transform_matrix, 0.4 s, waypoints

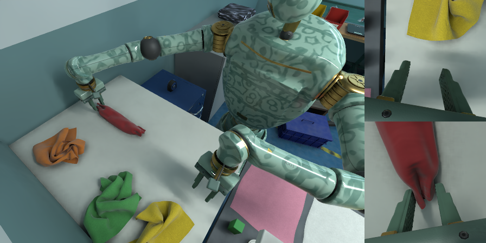R 648 -505 814, 0 -4 -100, 99 17 0, 30. L 605 101 876, 42 -2 -91, -2 -100 1, 43. Base. Camera 761 140 1405, -45 -41 -79, -71 71 4
right matrix: -0.169 0.986 0.004 0.648 0.985 0.169 -0.035 -0.505 -0.035 -0.002 -0.999 0.814; gripper: 0.030
left matrix: 0.906 -0.021 0.422 0.605 -0.015 -1.000 -0.016 0.101 0.423 0.008 -0.906 0.876; gripper: 0.043
base: 0.000 0.000 0.000

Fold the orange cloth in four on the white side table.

right matrix: 0.014 0.997 0.073 0.654 1.000 -0.015 0.012 -0.499 0.013 0.073 -0.997 0.899
left matrix: 0.830 -0.230 0.508 0.580 -0.194 -0.973 -0.124 0.095 0.522 0.004 -0.853 0.927
